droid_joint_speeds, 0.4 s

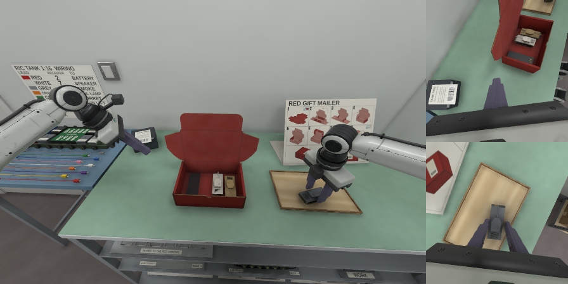R joints 82 55 -92 95 73 -87 115, 496 -356 47, 6 -20 -98, -96 -29 0, 46. L joints 65 53 -49 86 88 -83 -34, 573 271 159, 27 -41 -87, -87 -50 -3, 0. Torso joints 349. Base. Head 2 38. Camera 156 4 531, 79 3 -61, 4 -100 0

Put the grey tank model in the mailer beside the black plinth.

[0.00, 0.00, 0.00, 0.00, 0.00, 0.00, 0.00, 0.73, 0.00, 0.00, 0.00, 0.00, 0.00, 0.00, 0.00, 1.00, 0.000, 0.000, 0.000, 0.000, 0.00, 0.00]
